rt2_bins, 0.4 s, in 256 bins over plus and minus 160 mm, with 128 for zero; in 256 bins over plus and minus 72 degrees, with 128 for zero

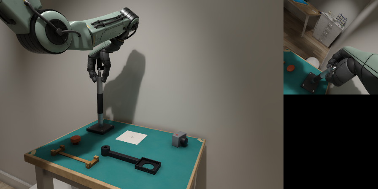R 676 51 234, 0 0 -100, 0 100 0, 17, tips 20 38 148, 31 75 150, 8 73 150, -13 49 80. Camera 36 -457 347, 88 42 -22, 44 -90 3

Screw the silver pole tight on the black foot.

0 127 128 128 128 128 116 254 129 133 126 127 125 127 127 126 127 128 128 125
